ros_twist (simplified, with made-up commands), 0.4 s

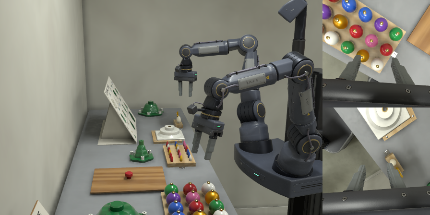R 311 -446 1058, 0 0 -100, 72 -69 -1, 42. L 556 297 1033, 25 5 -97, 22 -98 0, 62. Base. Camera 1088 1444 1524, -31 -92 -26, -95 32 0

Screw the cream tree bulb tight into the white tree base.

right_twist: {linear: {x: 0.008, y: -0.098, z: -0.077}, angular: {x: 0.01, y: 0.00, z: 0.68}}
right_gripper: {position: 0.042}
left_twist: {linear: {x: 0.092, y: 0.199, z: -0.056}, angular: {x: 0.07, y: -0.21, z: 0.17}}
left_gripper: {position: 0.062}
cmd_vel: {linear: {x: 0.000, y: 0.000}, angular: {z: 0.000}}
